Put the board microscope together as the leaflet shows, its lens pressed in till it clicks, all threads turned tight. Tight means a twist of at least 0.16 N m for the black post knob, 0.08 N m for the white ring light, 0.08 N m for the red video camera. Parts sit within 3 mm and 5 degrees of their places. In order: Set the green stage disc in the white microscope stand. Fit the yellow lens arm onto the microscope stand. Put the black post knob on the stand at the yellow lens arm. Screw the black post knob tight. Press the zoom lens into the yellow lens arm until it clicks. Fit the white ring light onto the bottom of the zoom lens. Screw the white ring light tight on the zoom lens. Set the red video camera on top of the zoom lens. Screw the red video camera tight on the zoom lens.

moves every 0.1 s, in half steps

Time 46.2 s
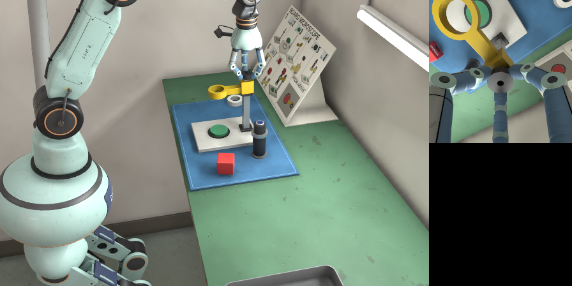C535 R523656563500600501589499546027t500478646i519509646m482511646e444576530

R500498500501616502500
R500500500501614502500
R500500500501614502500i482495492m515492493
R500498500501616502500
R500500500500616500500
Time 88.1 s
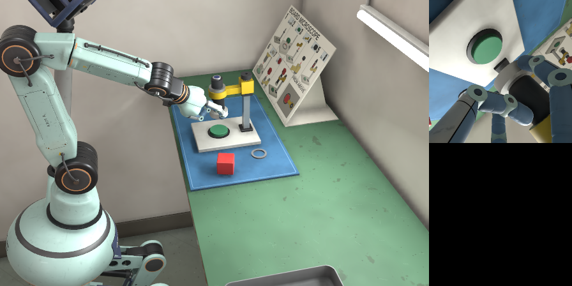C535 R496686554552573545554431548048t500528603i534513650m471512649e383610510

R514500491500450500500
R518500490500440500500
R522500491501430502500
R525498492501422502500
R526500496500418500500
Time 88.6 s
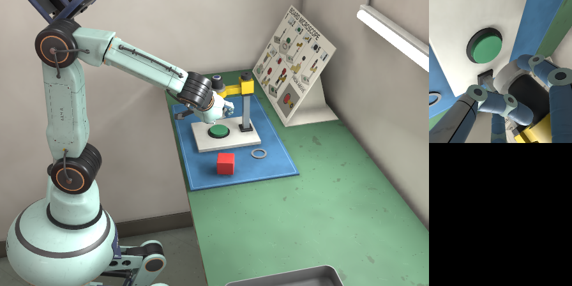C535 R500686552516573566515432571048t500528603i535512650m472511649e406610519

R527500498500418500500
R524500503499424503500
R520500504499436503500
R514502504500454500500
R508504504500474500500
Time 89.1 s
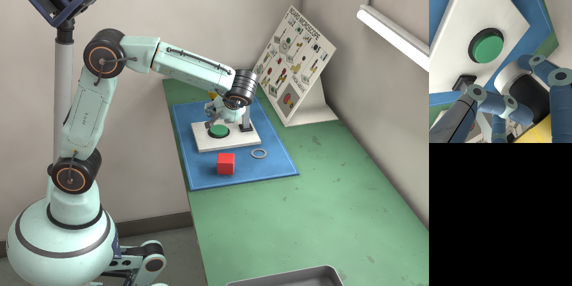C535 R504686553479574564475432569048t500528603i535513650m472512649e434617517

R503504501501488502500
hold
R500504500i484498497
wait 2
Ri514508500m484509501
Ri518510500m483509501
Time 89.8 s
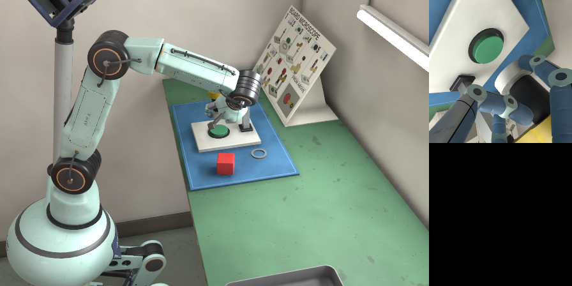C535 R505687553476573564472432567050t500528603i536514650m470514649e436618517

Ri519511500m482510501
Ri509507498m488508498
Ri497503498m497504498
Rm501502498
Ri494500498m503500498
